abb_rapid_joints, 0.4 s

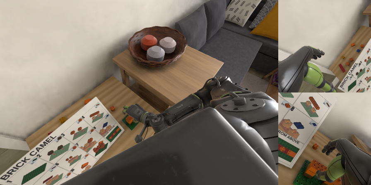R joints 35 49 -101 127 -31 -62 92, 309 -79 806, 28 18 -94, 87 36 33, 54, tips 15 12 124, 24 81 126, 6 82 125, -10 40 66, -21 39 60. L joints 60 115 -17 139 111 -78 38, 266 333 1215, 0 0 -100, -100 0 0, 96, tips 15 12 123, 21 -106 124, 4 -106 125, -13 -107 122, -28 -104 102. Torso joints 470. Base. Head -26 58. Camera 82 -29 1424, 48 -23 -85, -44 -90 0
T_ROB_R: MoveAbsJ [35.4,48.9,-101.4,127.5,-31.4,-62.0,92.1], vmax, fine, tool0;
T_ROB_R: g_MoveTo 54.4;
T_ROB_R: Set_thumb [14.8,11.9,123.9];
T_ROB_R: Set_index [23.9,81.0,125.7];
T_ROB_R: Set_middle [6.3,81.6,125.1];
T_ROB_R: Set_ring [-9.7,40.2,65.9];
T_ROB_R: Set_little [-21.4,39.0,59.6];
T_ROB_L: MoveAbsJ [59.8,115.0,-16.7,138.6,111.4,-78.1,37.8], vmax, fine, tool0;
T_ROB_L: g_MoveTo 96.0;
T_ROB_L: Set_thumb [15.0,12.0,123.1];
T_ROB_L: Set_index [21.1,-105.7,124.2];
T_ROB_L: Set_middle [4.0,-106.2,125.3];
T_ROB_L: Set_ring [-12.6,-106.9,121.5];
T_ROB_L: Set_little [-28.2,-104.4,102.2];
Set_torso [469.7];
Set_base [0.0,0.0,0.0];
Set_head [-25.9,57.8];

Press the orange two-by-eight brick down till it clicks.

T_ROB_R: g_MoveTo 47.2;
T_ROB_R: Set_thumb [70.7,76.7,93.7];
T_ROB_R: Set_index [26.1,135.6,104.0];
T_ROB_R: Set_middle [4.8,137.5,114.6];
T_ROB_R: Set_ring [-15.8,92.2,115.4];
T_ROB_R: Set_little [-28.8,63.3,96.6];
Set_base [-0.2,0.0,0.0];
